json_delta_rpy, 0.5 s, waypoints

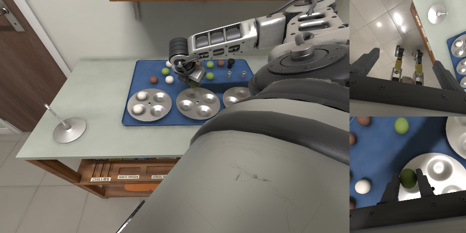R 337 -495 78, 1 -53 -85, -100 -2 0, 34. L 461 108 434, 0 0 -100, 0 -100 0, 110. Base. Head -51 52. Camera 87 -58 480, 39 -48 -79, -78 -63 0

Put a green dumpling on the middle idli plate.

{"right": {"position": {"x": -3.6, "y": 8.0, "z": -32.9}, "rotation": {"roll": 0.1, "pitch": 0.1, "yaw": 0.0}, "grip": 0.29}, "left": {"position": {"x": 0.1, "y": 0.0, "z": 0.0}}, "head": {"pan": -0.1, "tilt": -0.1}}
